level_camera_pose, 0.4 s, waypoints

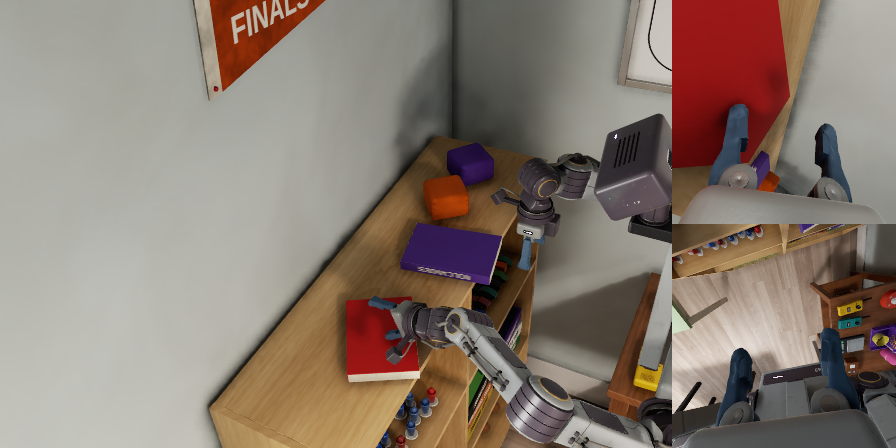R 296 992 1078, 0 100 0, 51 0 86, 72. L -10 1116 1038, -65 47 60, -34 -88 32, 71. Base. Camera 1189, -6 63 77, 100 10 0
R574748519500600500551500586072 L497779509435547560466412532071 B500500500

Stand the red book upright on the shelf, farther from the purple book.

L506780505435547560465412532072
